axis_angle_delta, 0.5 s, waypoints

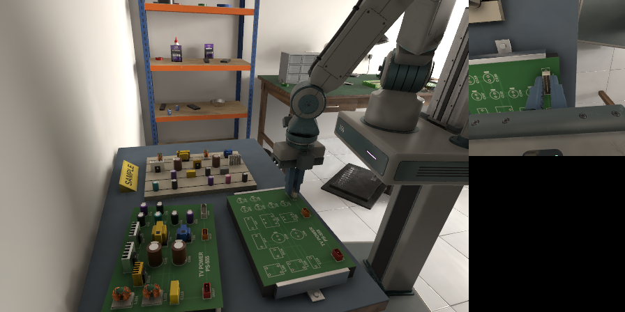R 405 221 54, 0 0 -100, -98 -21 0, 10. Camera 592 774 423, -6 -89 -45, -100 5 4

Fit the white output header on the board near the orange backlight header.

position: 0.1 -0.1 -1.3; gripper: 0.0
